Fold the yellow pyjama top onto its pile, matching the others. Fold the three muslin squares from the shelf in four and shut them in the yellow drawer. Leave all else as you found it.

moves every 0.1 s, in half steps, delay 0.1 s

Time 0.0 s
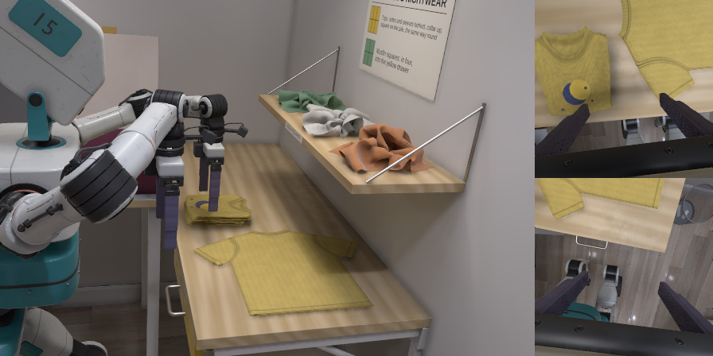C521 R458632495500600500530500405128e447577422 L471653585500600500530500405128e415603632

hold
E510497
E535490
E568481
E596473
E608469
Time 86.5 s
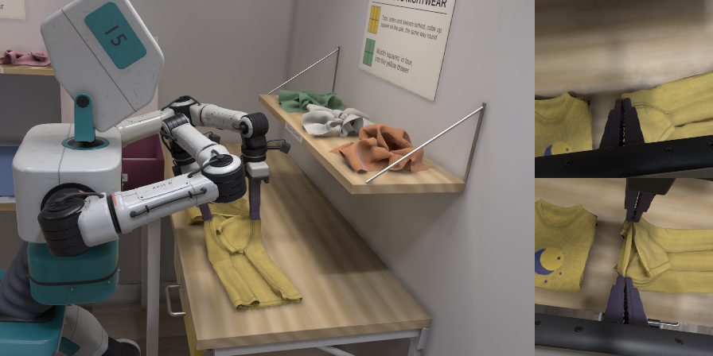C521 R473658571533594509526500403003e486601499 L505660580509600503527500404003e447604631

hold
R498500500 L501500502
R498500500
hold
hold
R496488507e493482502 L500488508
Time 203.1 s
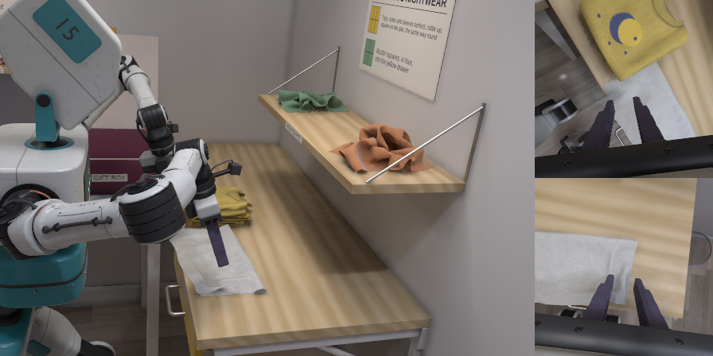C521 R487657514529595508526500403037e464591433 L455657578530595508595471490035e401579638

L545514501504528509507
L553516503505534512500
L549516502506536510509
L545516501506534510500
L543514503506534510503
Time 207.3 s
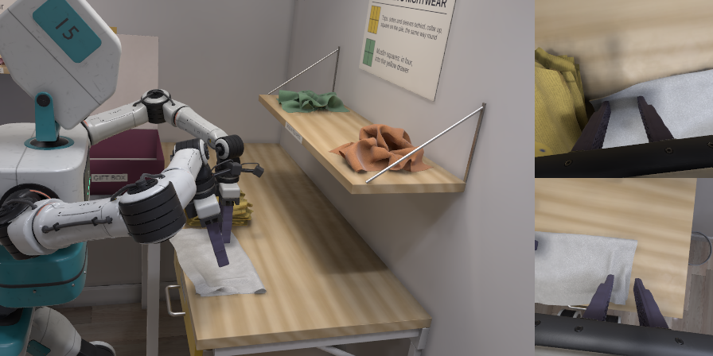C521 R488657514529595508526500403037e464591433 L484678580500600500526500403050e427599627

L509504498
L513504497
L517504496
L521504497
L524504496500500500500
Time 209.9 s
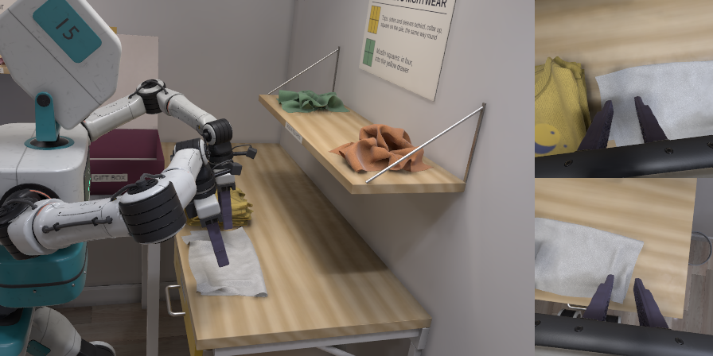C521 R488657514529595508526500403037e464591433 L484665576516599504526500403037e422590628

L464494495502500490500
L462494494502500490500
L458496493502500490497
L456496493502500490500
L457498491502500490500
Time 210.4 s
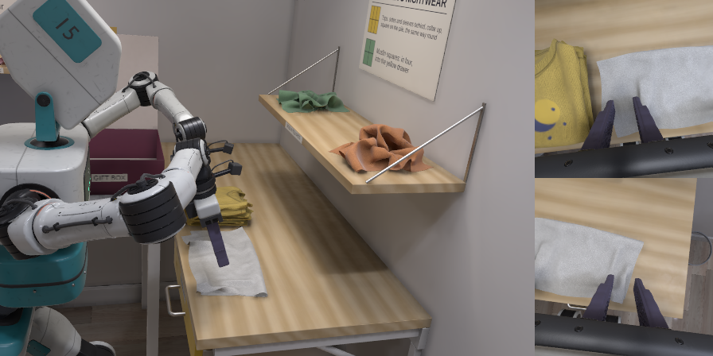C521 R488657514529595508526500403037e464591433 L474664574526596507526500403034e416587633

L454498492502500490500
L454498492502500492500
L472498495
hold
L500502500
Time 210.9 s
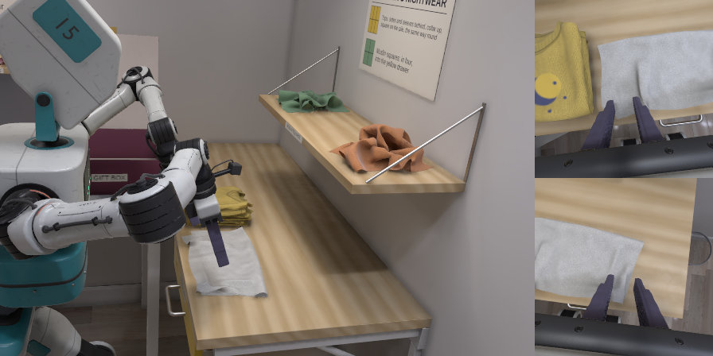C521 R488657514529595508526500403037e464591433 L464663572533594509526500403034e412585634

hold
L498504500
L498512500e500498498
L496522501
L494528500
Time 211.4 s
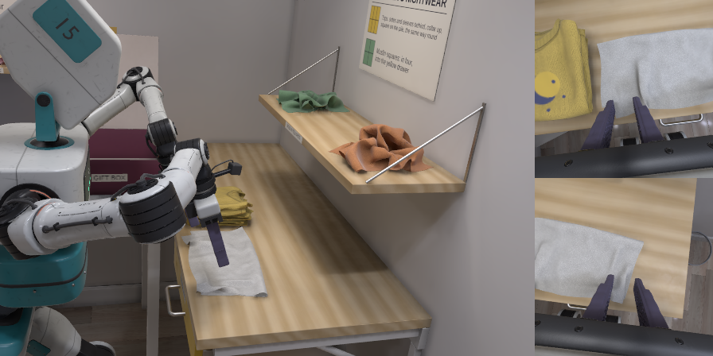C521 R488657514529595508526500403037e464591433 L464664572532594509526500403034e413585634

L492530500
L494528499
L494526499
L494528500
L494526500
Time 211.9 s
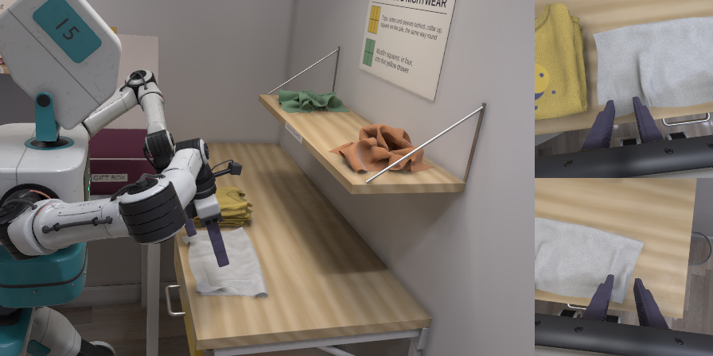C521 R488657514529595508526500403037e464591433 L462673572532594509526500403034e415589634

L496516499
hold
hold
hold
L500502500
L500506500
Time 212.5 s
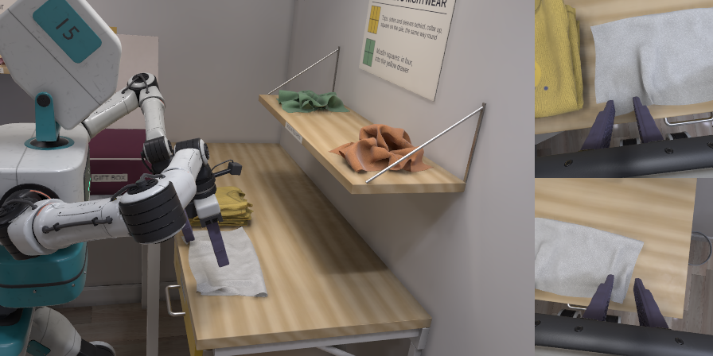C521 R488657514529595508526500403037e464591433 L461676572533594509526500403034e416590634

L500506500
L500504500
L500504500500500498500
hold
hold
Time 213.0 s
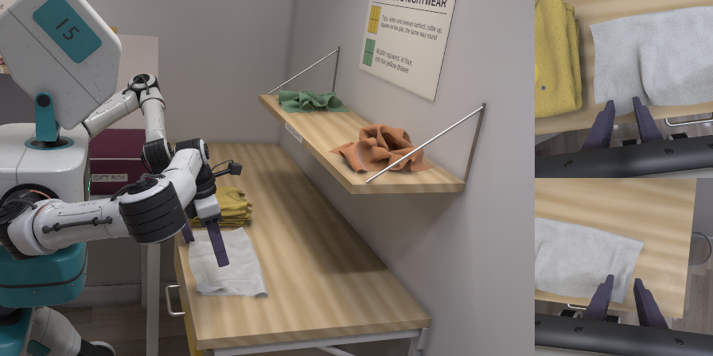C521 R488657514529595508526500403037e464591433 L461677572533594509526500403034e416590634

L500502500500500500497
hold
L500504500
hold
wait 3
L500504500500500502494
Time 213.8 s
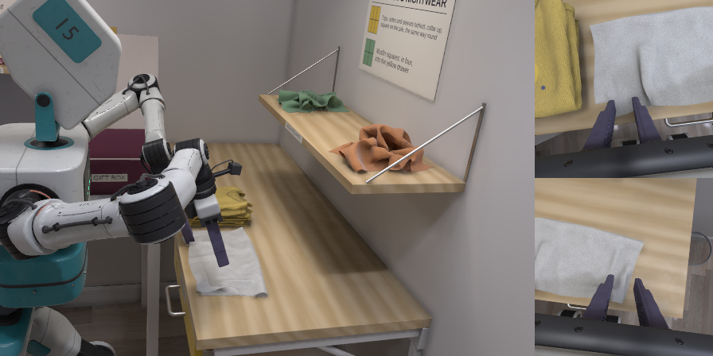C521 R488657514529595508526500403037e464591433 L461677572534594509526500403031e416590634

L501504496
L501504494500500500494
L502504492
L502504492500500500495
L502504492
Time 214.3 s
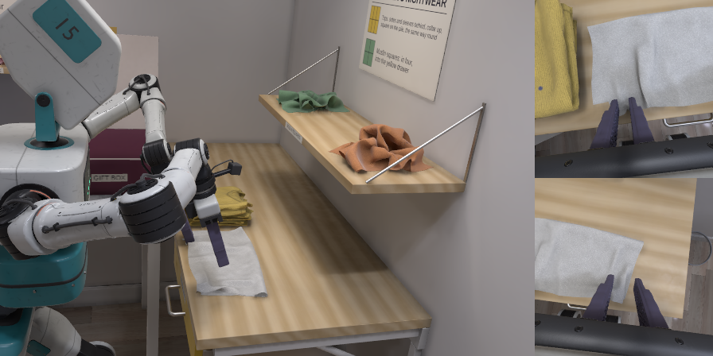C521 R488657514529595508526500403037e464591433 L462677571533594509526500403014e417590633

L501504494500500502495
L501504494
L502504492500502500495
L502504492
L501504494
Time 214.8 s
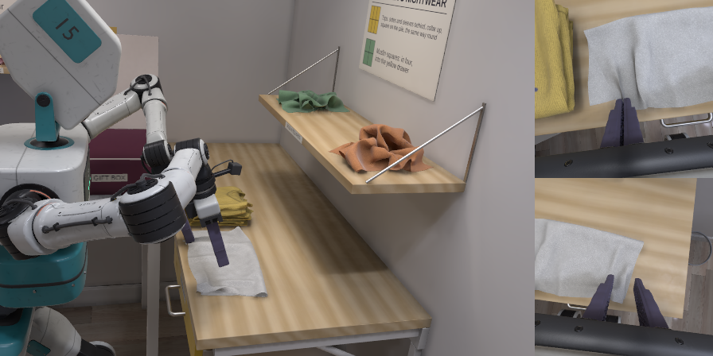C521 R488657514529595508526500403037e464591433 L462677569533594509525500403002e419590631

L501504496
hold
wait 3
L502492499
L504482499
L507474498498498500500
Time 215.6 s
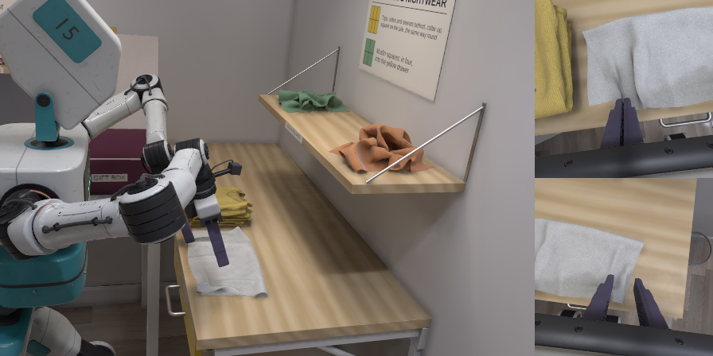C521 R488657514529595508526500403037e464591433 L463676569533594509525500403002e419589631

L511468499
L520460501
L531454502
L539454502
L545454501
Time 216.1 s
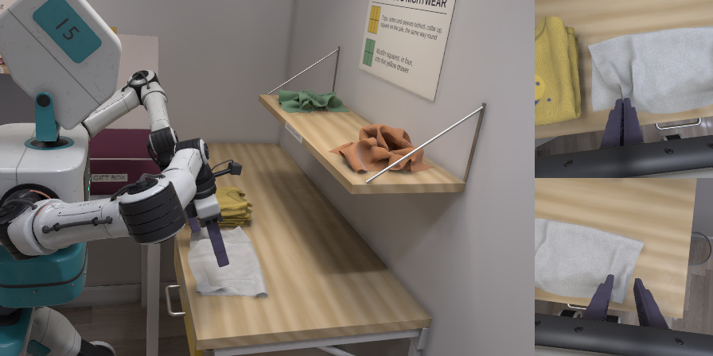C521 R488657514529595508526500403037e464591433 L467667569533594508526500403002e417587631

L545458503
L544464505
L544470507500500500500
L540472506e505490487
L532478504
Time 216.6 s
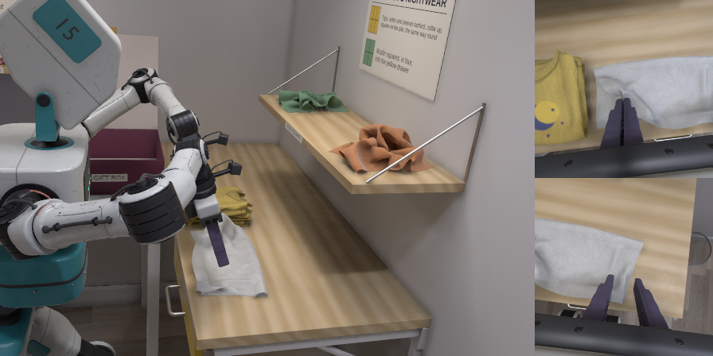C521 R488657514529595508526500403037e464591433 L479656570533594508526500403002e418585628

L520486503
L505500505
L492512508
L481524512
L474532514
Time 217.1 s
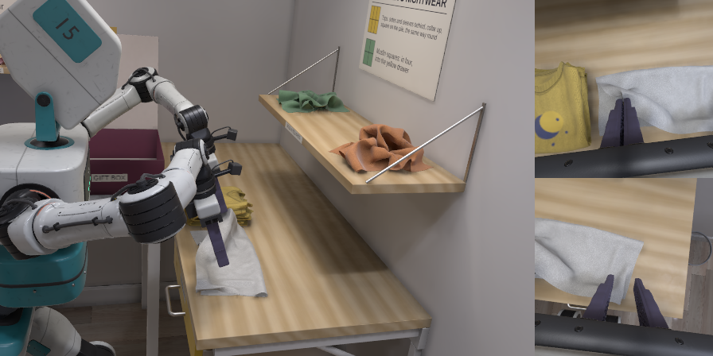C521 R488657514529595508526500403037e464591433 L482654572533594508526500403002e418585629

L469534515
L470534513
L471532509
L471532507
L472530505
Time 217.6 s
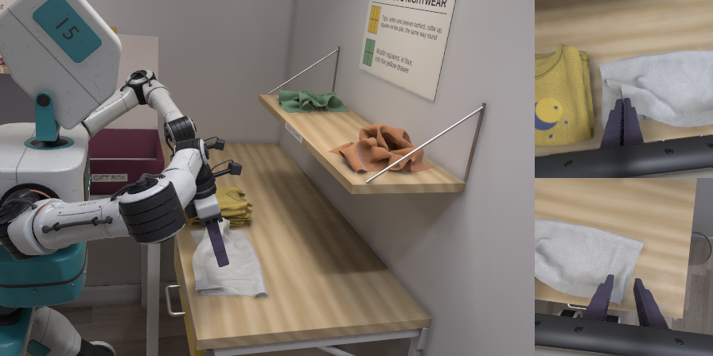C521 R488657514529595508526500403037e464591433 L475663575533594508526499403002e415588633

L472530503
L477528502
L483526504
L487524503
L491522502e500502500
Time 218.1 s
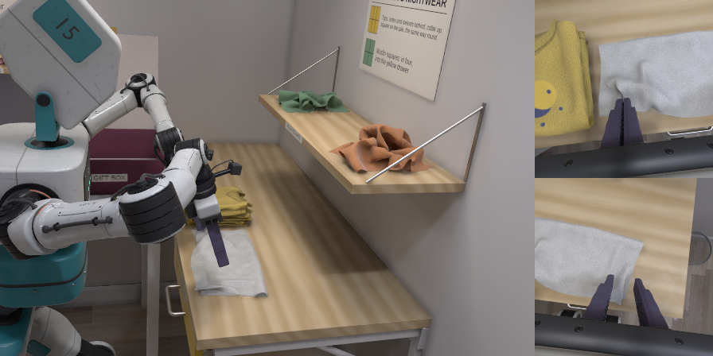C521 R488657514529595508526500403037e464591433 L468671576533594508526500403002e414591636

L494518500
L496514501
L498510500
L500504500
hold
